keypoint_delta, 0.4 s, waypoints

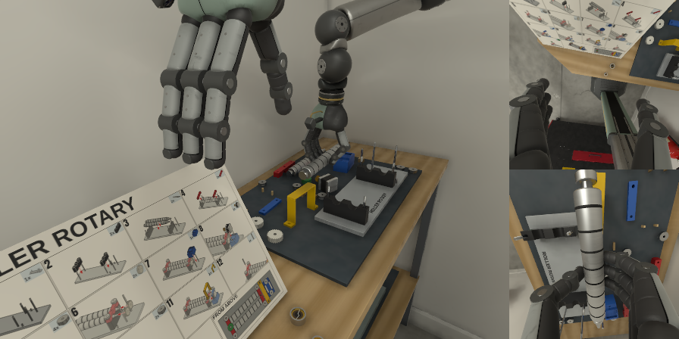R 166 324 739, -4 100 4, -78 -6 62, 23, tips 0 -21 144, 23 20 146, 0 20 146, -23 20 146. L -14 80 287, 0 100 1, 55 -1 83, 126, tips 0 76 145, 23 -74 147, 0 -74 147, -23 -74 147. Base. Camera 473, -3 43 90, 100 6 0

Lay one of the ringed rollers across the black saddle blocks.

R592524491497499503520503484t500528487i500485495m500484494r500483494 L500500500501500500501500500 B500500500
